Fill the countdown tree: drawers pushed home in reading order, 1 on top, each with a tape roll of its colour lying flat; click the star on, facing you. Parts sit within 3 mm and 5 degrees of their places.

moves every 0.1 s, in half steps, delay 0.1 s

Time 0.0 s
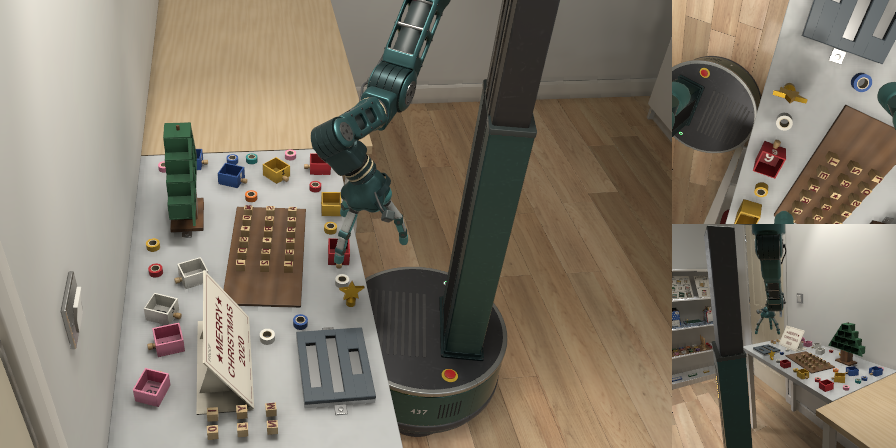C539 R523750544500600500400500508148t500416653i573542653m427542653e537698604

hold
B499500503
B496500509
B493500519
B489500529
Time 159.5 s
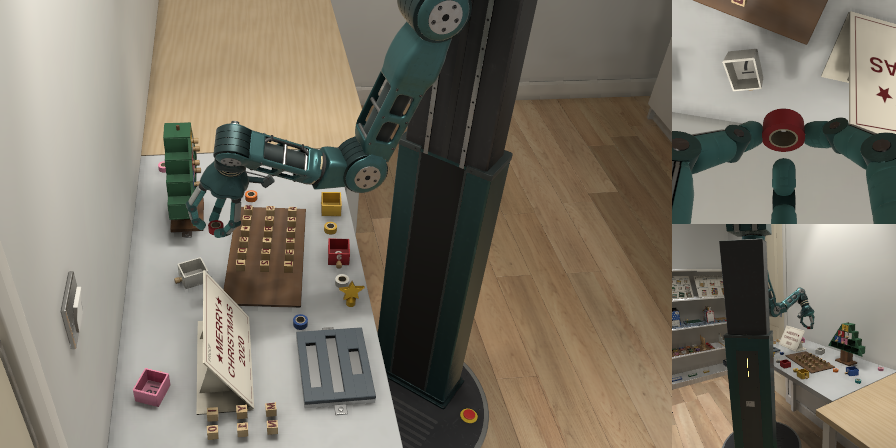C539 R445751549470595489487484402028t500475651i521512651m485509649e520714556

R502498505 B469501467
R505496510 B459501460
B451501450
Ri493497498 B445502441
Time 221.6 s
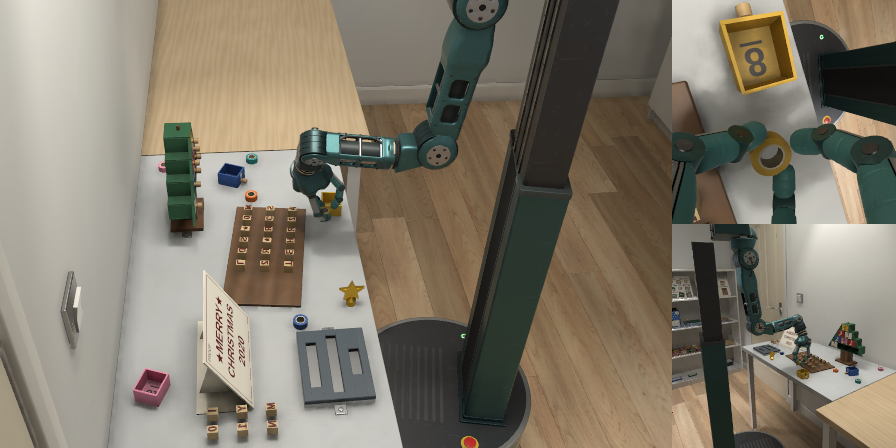C539 R505784611538592511569480430026t500476652i513507649m479512652e561728597

R502454578501560504500
R512480563501546502500
R513500542502530499500
R514516519502514499500
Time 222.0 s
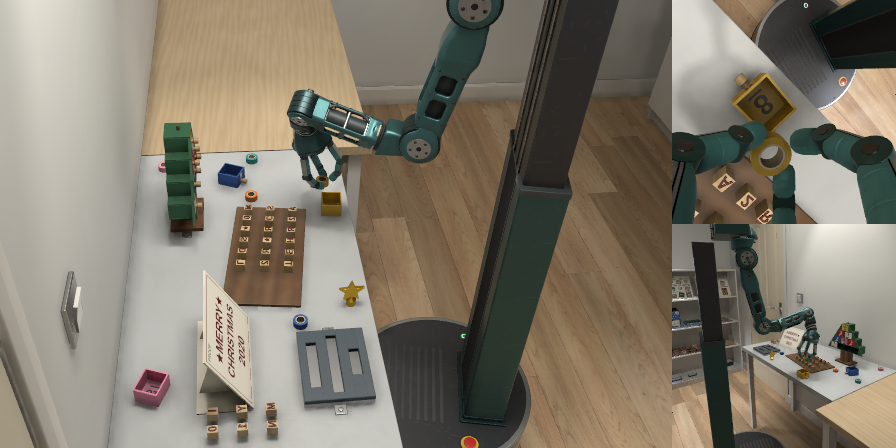C539 R505774626535594494534482408026t500476652i513507649m479512652e555727601

R510524503
R506518498
hold
R500500500500500500500
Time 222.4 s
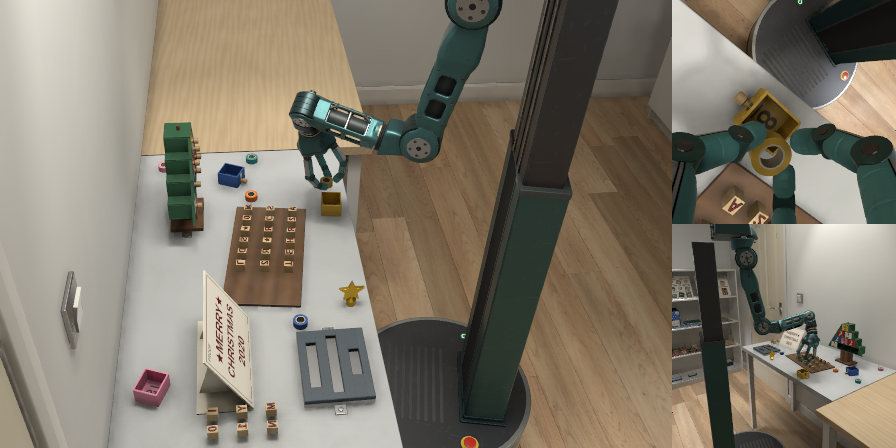C539 R507778628535593493528482406026t500476652i513507649m479512652e556727601

hold
R500502500
R506516498
R515530497
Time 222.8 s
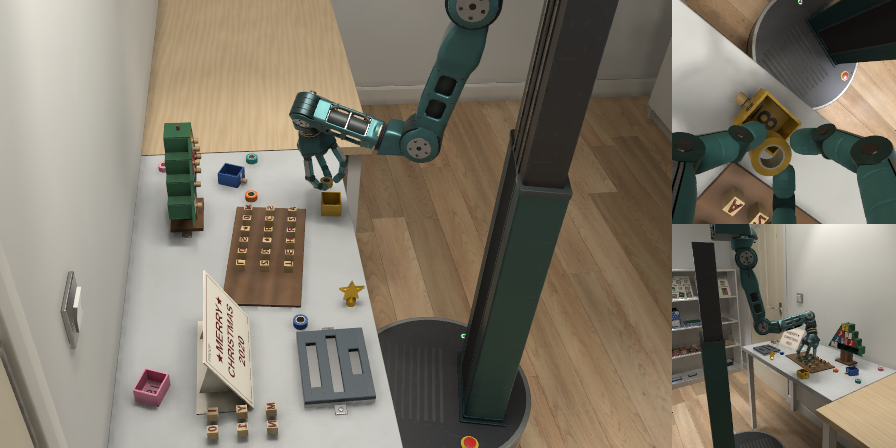C539 R507778628535593493528482406026t500476652i513507649m479512652e556727601

R516534495
R513532498
R510528497
R506520498
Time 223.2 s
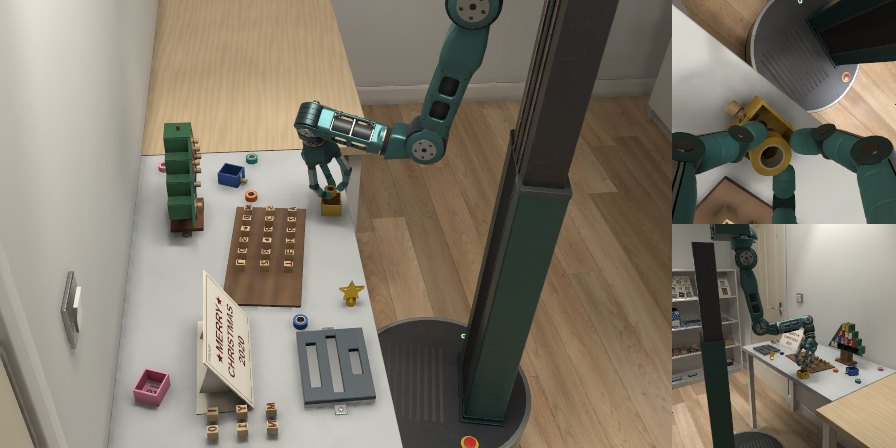C539 R509784627535593492527482406026t500476652i513507649m479512652e559728601

R502510499
Rt500505498m507496497
Rt500502499m502499499
Rt500499500m499500500
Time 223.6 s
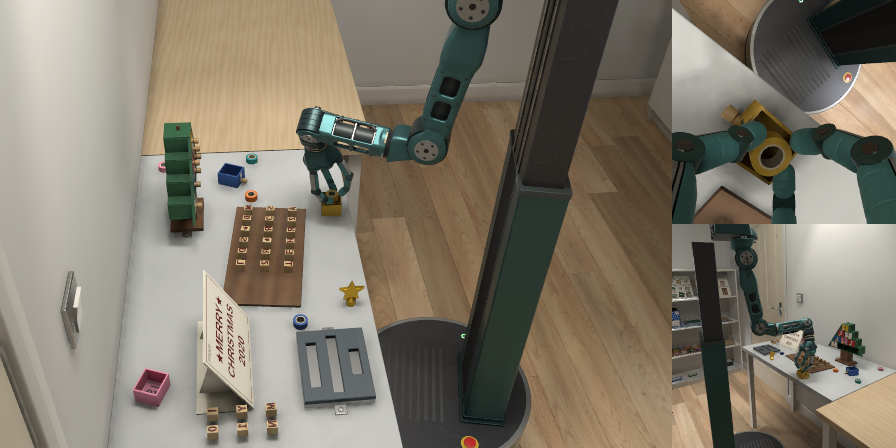C539 R510787627535593493528482406026t500476652i513507649m479512652e560728601

Rt500499500i501501500m499501500
Rt500498500i502501500m499501500
Rt500498500i503502500m498501500
Rt500495500i508505501m496503500
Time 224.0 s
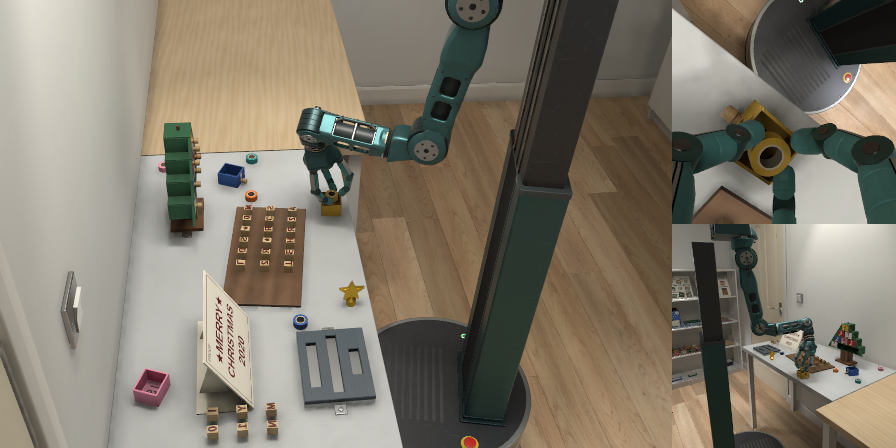C539 R511787627535593493528482406029t500474653i513508649m477514653e560728601

Rt500494500i512507503m495503500
Ri511506503
Ri508504502
hold
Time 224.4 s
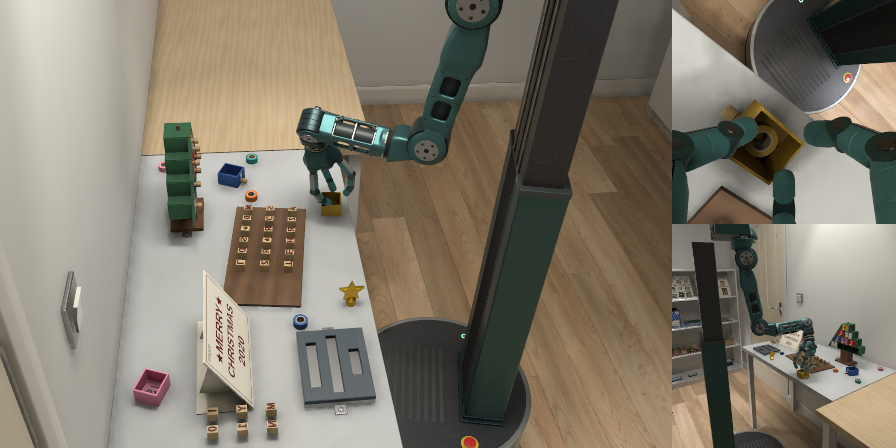C539 R511787627535593493528482406045t500468653i524514651m472516653e560728601

hold
hold
hold
R500486507497504502500t500495500i505503501m496502500
R499474516493510508500t500490500i509505501m492505500
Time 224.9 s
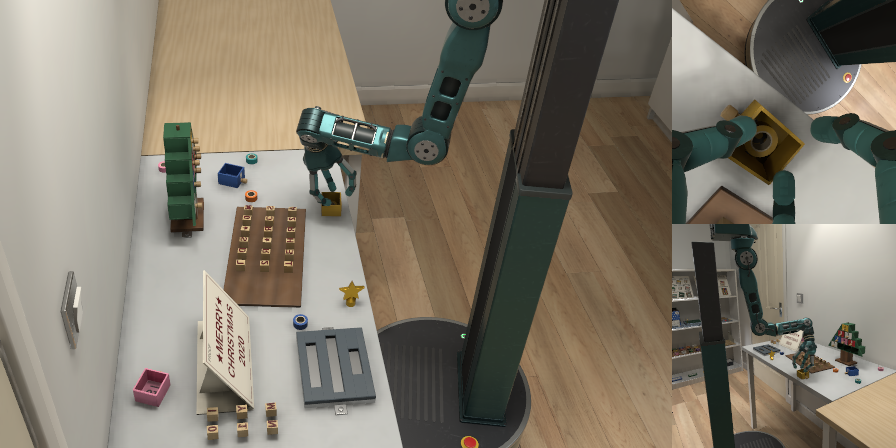C539 R511787627535593493528482406049t500467653i528516652m471517653e560728601

R497476530489518513500i508505500
R496488538486522518500
R493496542484524522500
R493504542485526523500
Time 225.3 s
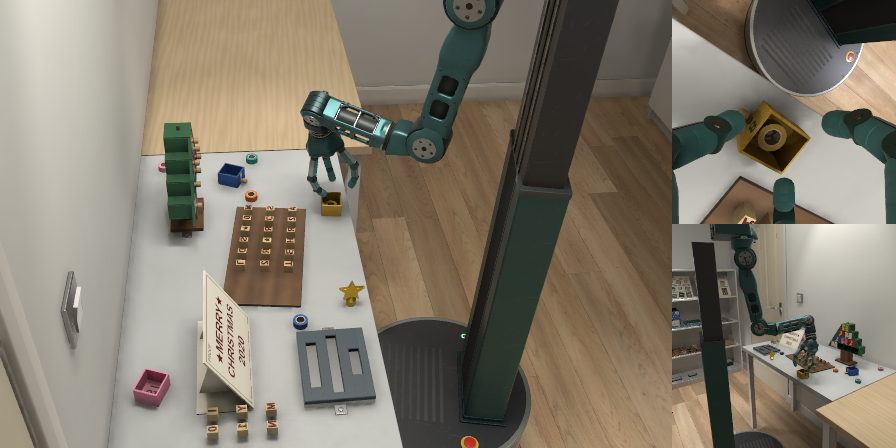C539 R510783632525595482518477404068t500458653i536521653m464521653e560728602

R493516535487524522500
R496526525487522519500
R498534511491514511500
R500538497496508505500t500503500i498499500m503498500
